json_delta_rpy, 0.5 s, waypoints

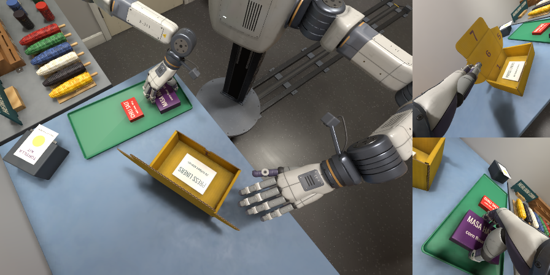R 424 -131 828, 0 0 -100, 89 -46 0, 81, tips 16 1 125, 21 98 126, 4 97 125, -13 96 121, -28 95 107. L 566 338 994, 13 -11 -99, -76 63 -17, 30, tips 56 -104 75, 27 -143 97, 4 -153 102, -17 -145 97, -40 -123 85. Base. Camera 736 211 1537, -33 -15 -93, -53 85 5

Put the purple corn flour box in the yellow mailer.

{"right": {"position": {"x": 8.5, "y": 0.1, "z": 44.1}, "rotation": {"roll": -0.1, "pitch": -0.1, "yaw": 0.0}, "grip": 0.69, "thumb": {"thumb_x": -0.7, "thumb_y": 11.1, "thumb_z": 0.5}, "index": {"index_x": -0.1, "index_y": -4.9, "index_z": 0.9}, "middle": {"middle_x": 0.2, "middle_y": -4.0, "middle_z": 0.1}, "ring": {"ring_x": -0.2, "ring_y": -4.5, "ring_z": 0.3}, "little": {"little_x": 0.0, "little_y": -0.8, "little_z": 0.0}}, "left": {"position": {"x": -0.3, "y": 0.4, "z": -0.3}, "rotation": {"roll": 0.0, "pitch": -0.3, "yaw": -0.2}, "grip": 0.30, "thumb": {"thumb_x": -0.2, "thumb_y": -0.1, "thumb_z": 0.0}, "index": {"index_x": -0.1, "index_y": -0.1, "index_z": -0.2}, "middle": {"middle_x": 0.1, "middle_y": 0.6, "middle_z": 0.6}, "ring": {"ring_x": 0.2, "ring_y": -0.3, "ring_z": 0.3}, "little": {"little_x": -0.1, "little_y": -0.4, "little_z": -0.7}}}
